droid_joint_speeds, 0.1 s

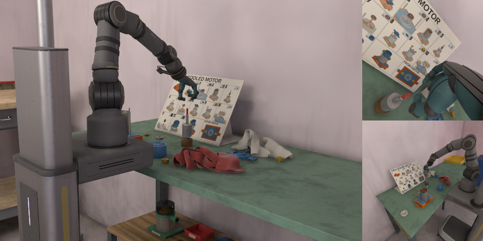R joints -61 13 -49 114 -16 25 40, 506 87 188, 0 -1 -100, 98 -20 0, 15, tips 15 20 90, 14 59 91, 5 37 62. Torso joints 591. Base. Camera -707 -1181 463, 67 72 -20, 73 -68 1

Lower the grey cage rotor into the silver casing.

[0.10, 0.09, 0.08, 0.04, 0.14, -0.11, -0.08, 0.81, 0.000, 0.000, 0.000, 0.000, 0.000, 0.000, 0.000, 0.000, 0.000, 0.000, 0.000, 0.000, 0.00]
